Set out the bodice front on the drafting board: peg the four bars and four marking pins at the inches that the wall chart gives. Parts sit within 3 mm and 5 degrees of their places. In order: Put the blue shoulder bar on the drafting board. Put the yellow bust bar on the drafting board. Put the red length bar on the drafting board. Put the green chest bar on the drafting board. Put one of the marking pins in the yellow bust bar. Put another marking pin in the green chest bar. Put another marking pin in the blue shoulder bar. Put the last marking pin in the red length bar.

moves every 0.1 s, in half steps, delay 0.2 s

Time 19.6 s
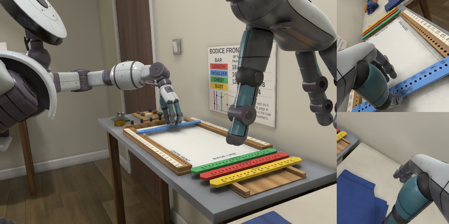C512 R537526339500600500593500537119t521486652i530630654m506630655e404448327 L497579577503600497453504588037t522471653i530414654m505413654e380533637

L550494397
L552500395500502500500e589500474
L552500393e590494469
L552500393e591492465
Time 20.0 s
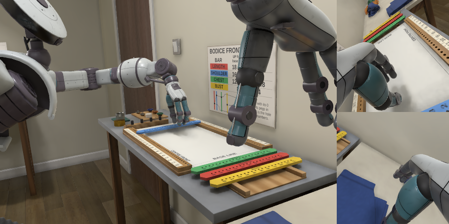C512 R537526339500600500593500537119t521486652i530630654m506630655e404448327 L506576559503600497453504588037t521471653i530413654m505413654e395532634

L552500393e590500461
L552500395e590500457
L550500395e587496454
L550500393500502498500e588496447
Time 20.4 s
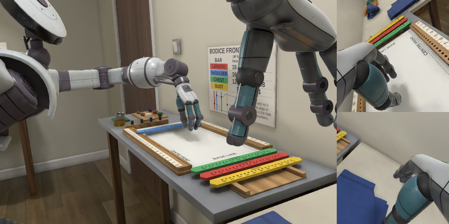C512 R537526339500600500593501537119t521486652i530630654m506630655e404448327 L517576538502600497454503589037t521471653i530413654m505413654e414531627

L552498393e589496441
L552500393e586498437
L552500395e583496434
L552500395e579498431
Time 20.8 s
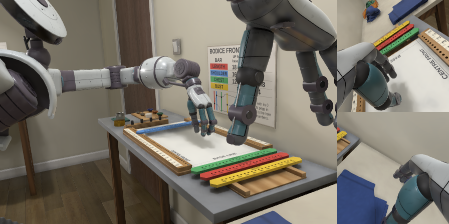C512 R537526339500600500593500537119t521486652i530630654m506630655e404448327 L527575516502600497455503589037t521471653i530413654m505413654e432530616

L552500395e578496425
L552500393e577494419
L552500393500502498500e570494418
L552500395e569496412
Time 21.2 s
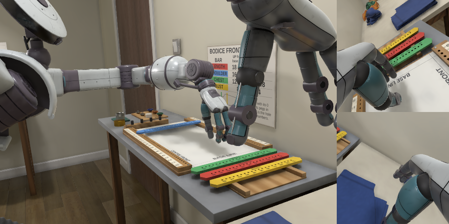C512 R537526339500600500593500537119t521486652i530630654m506630655e404448327 L538575495502600497455503589037t521471653i530413654m505413654e449529602

L552500395e563496411
L550502397e558498408
L549504402500500498500e551498409
L543512415e544504417
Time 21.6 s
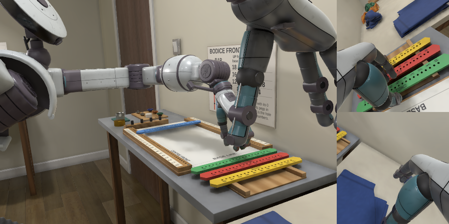C512 R537526339500600500593501537119t521486652i530630654m506630655e404448327 L549576471502600497456503590037t521471653i530413654m505413654e467528579

L536518428e532508431
L526518453
L515512473
L506508489
